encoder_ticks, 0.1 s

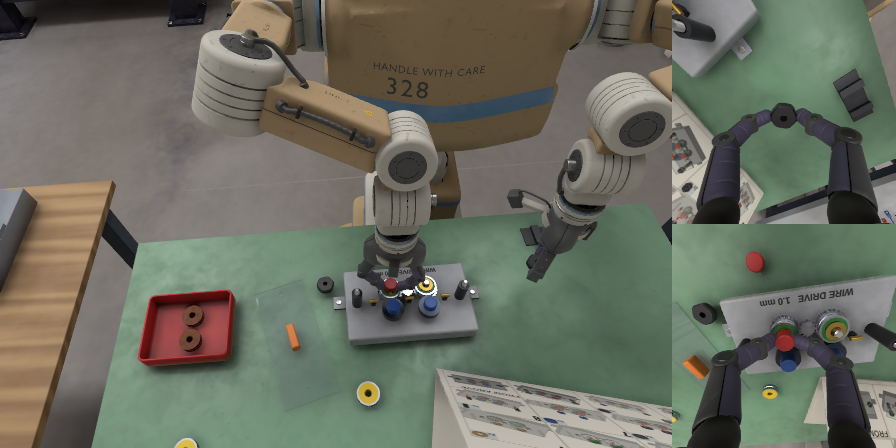R joints 111 5 -112 97 -68 16 97, 372 -93 65, 0 0 -100, 8 100 0, 14, tips 0 -15 145, 0 16 145. L joints 115 18 -109 114 -70 15 157, 341 153 88, 0 0 -100, -88 48 0, 25, tips 0 21 146, 0 -21 147. Torso joints 483. Base. Camera 702 -147 731, -56 -5 -82, -3 100 -5
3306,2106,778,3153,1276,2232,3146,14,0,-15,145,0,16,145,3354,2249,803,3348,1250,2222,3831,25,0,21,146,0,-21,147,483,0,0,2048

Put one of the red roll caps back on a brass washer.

3307,2107,779,3155,1274,2234,3146,0,0,1,138,0,-8,134,3355,2250,804,3349,1249,2223,3832,10,0,5,140,0,2,138,483,0,0,2048
